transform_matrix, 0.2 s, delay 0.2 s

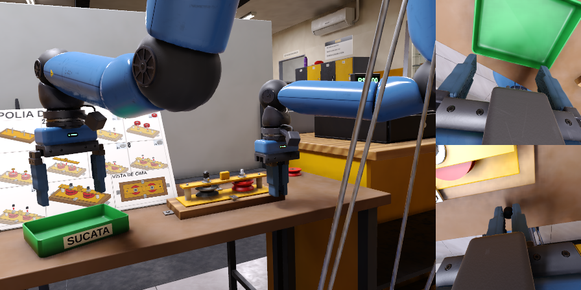R 347 -179 41, 0 0 -100, -40 -92 0, 14. L 537 222 102, 0 0 -100, 0 -100 0, 94. Base. Camera -65 460 245, 68 -72 -12, -73 -68 -5
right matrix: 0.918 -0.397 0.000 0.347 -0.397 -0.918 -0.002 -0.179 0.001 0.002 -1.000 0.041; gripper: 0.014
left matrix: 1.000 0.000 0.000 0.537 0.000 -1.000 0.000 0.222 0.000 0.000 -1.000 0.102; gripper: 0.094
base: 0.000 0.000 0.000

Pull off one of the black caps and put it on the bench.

right matrix: 0.918 -0.397 0.004 0.343 -0.397 -0.918 -0.001 -0.180 0.004 0.000 -1.000 0.016; gripper: 0.000
